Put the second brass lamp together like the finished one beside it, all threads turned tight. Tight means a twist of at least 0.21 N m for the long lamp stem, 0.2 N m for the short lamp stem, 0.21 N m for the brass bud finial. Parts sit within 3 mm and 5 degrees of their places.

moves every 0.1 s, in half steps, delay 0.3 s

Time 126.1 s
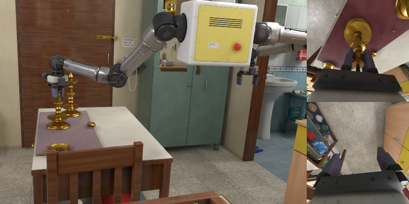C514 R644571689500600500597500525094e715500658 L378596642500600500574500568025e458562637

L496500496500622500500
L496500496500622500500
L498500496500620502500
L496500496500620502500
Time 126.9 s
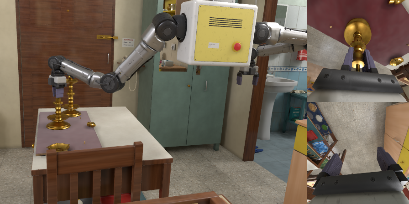C514 R644571689500600500597500525094e715500657 L378596642501600501560500420025e454567616

L496500496500622502500
L496500496500622502500
L496500496500620502500
L498500498500620500500
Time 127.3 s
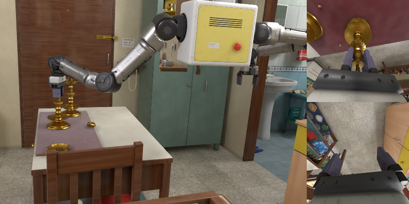C514 R644571689500600500597500525094e715500657 L378596642500600500481501402025e450565606

L498500498500620500500
L498500496500622500500
L498500496498622502500
L498500496498622502500
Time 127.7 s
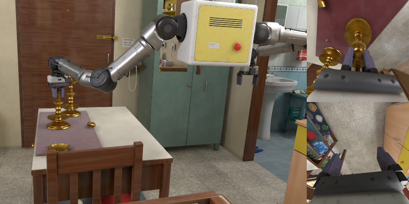C514 R644571689500600500597500525094e715500658 L378596642500600501415501448025e445561596

L498500498500620502500
L498500498500620500500
L498500498500622500500e479470478
L498500498500622502500
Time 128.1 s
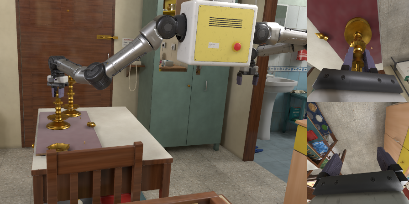C514 R644571689500600500597500525094e715500658 L378596642500600500404500529025e440555589

L498500498500620502500
L498500498500620502500
L498500498500620500500
L498500498500616500500
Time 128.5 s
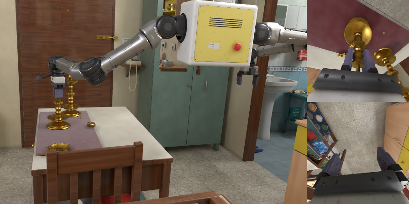C514 R644571689500600500597500525094e715500658 L378596642500600500457500590025e436549584

L498500498500594500500e492480492
L498500498500568502514
L498500498500538502500
L498500498500516500500
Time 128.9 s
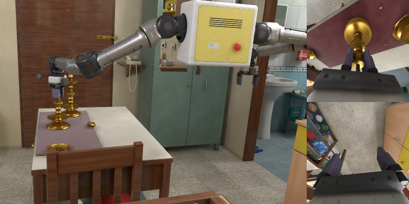C514 R644571689500600500597500525094e715500657 L378596642500600500537500593025e432542581

hold
hold
hold
hold
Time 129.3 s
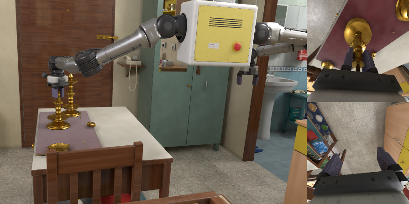C514 R644571689500600500597500525094e715500657 L378596642500600500564500577025e432540581

hold
hold
L500500500500454500500
L500500500500408500500
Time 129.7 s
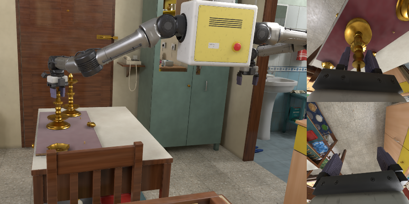C514 R644571689500600500597500525094e715500658 L378596642500600500564500576039e431540581

L500502500500384500500
L500500500500382500500e516532514
L500500500500382500500
L500500500500382500500
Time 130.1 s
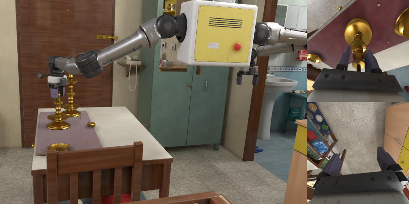C514 R644571689500600500597500525094e715500658 L378596641500600500529500596039e432542581

L500500500500382500500
L500500500500380500500
L500502500500380498500e523536527
L500502500500382498500
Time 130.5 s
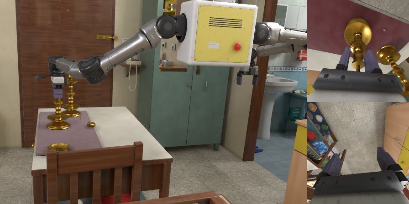C514 R644571689500600500597500525094e715500658 L378596641500600501449499586039e436548584

L500500500498382500500
L500498500498382500500
L500500500500382500500
L500502500500382500500
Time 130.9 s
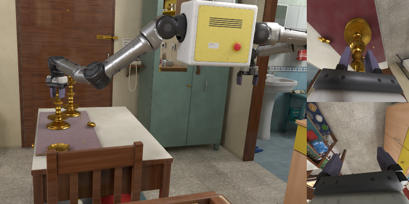C514 R644571689500600500597500525094e715500657 L378596641500600501402500519039e440555589

L500500500500382500500
L500500500500382500500
L500500500500382500500e525522549
L500500500500382500500
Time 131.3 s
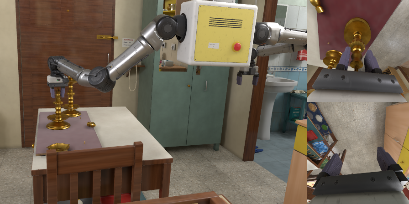C514 R644571689500600500597500525094e715500658 L378596641500600500420500440039e444561595

L500500502500382500500
L500500500498382500500
L500500500498382498500
L500500500500382500500
